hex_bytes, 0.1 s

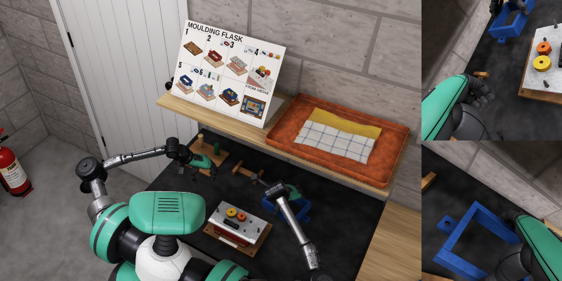R 227 1288 934, -3 100 -1, 67 3 74, 96, tips 15 -2 125, 21 123 111, 4 123 114, -13 123 111, -28 115 94. L -82 1253 1044, 0 100 0, -98 0 -21, 53, tips 15 -13 124, 21 -81 125, 4 -81 125, -13 -81 122, -27 -83 109. Base. Camera 2186, -3 70 71, 100 4 0

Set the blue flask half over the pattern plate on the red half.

8A97187B97E68017BF03D80080080080080080080080080080080080080080080080080080080080080072D800800800800800800800800800800800800800800800800800800
